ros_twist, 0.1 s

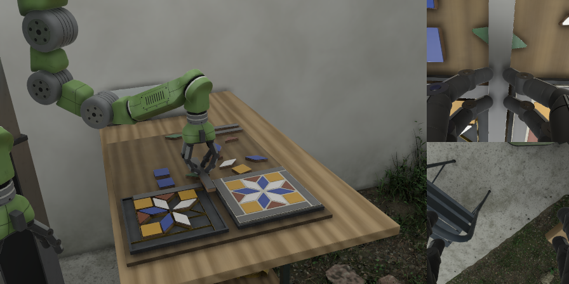R 445 -268 137, 0 0 -100, 0 100 0, 126, tips 18 -74 147, 18 74 147, -18 74 147, -18 -74 147. L 478 312 74, 0 0 -100, 68 74 0, 9, tips 19 12 145, 18 -13 145, -18 -13 146, -18 15 146. Base. Camera 1056 -575 630, -47 78 -41, 87 49 -5

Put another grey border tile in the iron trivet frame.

right_twist: {linear: {x: 0.000, y: 0.000, z: 0.000}, angular: {x: 0.00, y: 0.00, z: 0.00}}
right_gripper: {position: 0.126}
right_thumb: {thumb_x: 0.000, thumb_y: 0.000, thumb_z: 0.000}
right_index: {index_x: 0.000, index_y: 0.000, index_z: 0.000}
right_middle: {middle_x: 0.000, middle_y: 0.000, middle_z: 0.000}
right_ring: {ring_x: 0.000, ring_y: 0.000, ring_z: 0.000}
left_twist: {linear: {x: 0.146, y: -0.183, z: -0.007}, angular: {x: 0.00, y: 0.00, z: 0.00}}
left_gripper: {position: 0.000}
left_thumb: {thumb_x: 0.000, thumb_y: 0.000, thumb_z: 0.000}
left_index: {index_x: 0.000, index_y: 0.000, index_z: 0.000}
left_middle: {middle_x: 0.000, middle_y: 0.000, middle_z: 0.000}
left_ring: {ring_x: 0.000, ring_y: 0.000, ring_z: 0.000}
cmd_vel: {linear: {x: 0.000, y: 0.000}, angular: {z: 0.00}}
